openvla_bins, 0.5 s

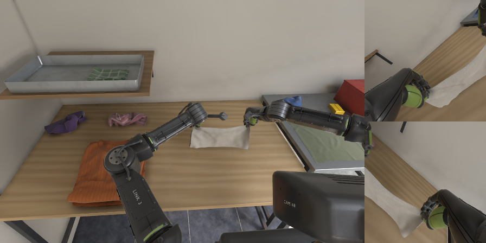R 309 19 916, -4 67 74, -16 -74 66, 0, tips 17 46 121, 21 59 126, 4 57 124, -12 53 122, -28 55 109. L 67 26 900, -1 67 75, -4 74 -67, 0, tips 16 -46 121, 22 -58 125, 4 -57 124, -13 -54 122, -28 -56 110. Base. Camera 777, 1 -76 -65

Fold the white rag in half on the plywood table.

128 128 128 128 128 128 0 128 128 128 128 128 128 128 128 128 128 128 128 128 128 128 128 128 128 128 128 128 0 128 127 127 128 128 128 128 128 128 128 129 128 128 129 128 128 128 128
